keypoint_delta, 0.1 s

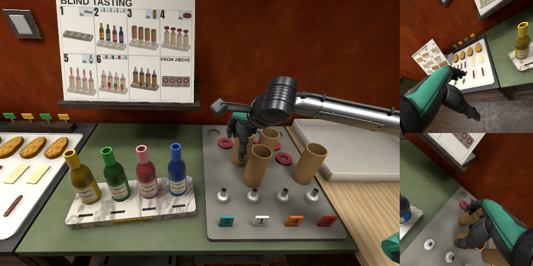R 114 357 407, -2 100 0, -11 0 99, 74, tips 15 2 125, 24 91 126, 7 92 125, -10 40 66, -21 39 59. L -486 296 137, 0 100 0, 37 0 -93, 96, tips 15 12 123, 21 -106 124, 4 -106 125, -13 -107 122, -28 -104 102. Base. Head -22 33. Camera 537, 2 62 78, 100 -4 0

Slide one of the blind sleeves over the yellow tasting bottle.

R500500500500500496499500505t500500500i500500500m500500500r500500499l500501499 L500500500 B500500500 E501499
